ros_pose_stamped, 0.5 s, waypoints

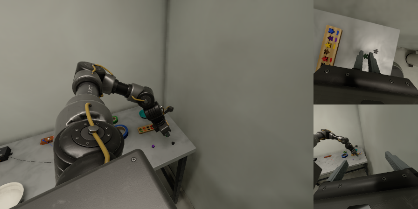R 421 -73 446, 28 94 -20, 96 -27 9, 110. L 425 520 58, 40 -4 -92, -10 -99 0, 15. Camera 94 76 675, 41 69 -60, 86 -51 0
right_pose: {position: {x: 0.4208, y: -0.0734, z: 0.4460}, orientation: {x: -0.602, y: -0.489, z: -0.523, w: 0.354}}
right_gripper: {position: 0.1100}
left_pose: {position: {x: 0.4251, y: 0.5201, z: 0.0575}, orientation: {x: 0.978, y: -0.051, z: 0.203, w: 0.009}}
left_gripper: {position: 0.0155}

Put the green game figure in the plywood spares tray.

right_pose: {position: {x: 0.4213, y: -0.0738, z: 0.4461}, orientation: {x: -0.602, y: -0.489, z: -0.523, w: 0.354}}
left_pose: {position: {x: 0.3601, y: 0.6182, z: 0.0525}, orientation: {x: 0.977, y: -0.068, z: 0.202, w: 0.012}}
left_gripper: {position: 0.0135}
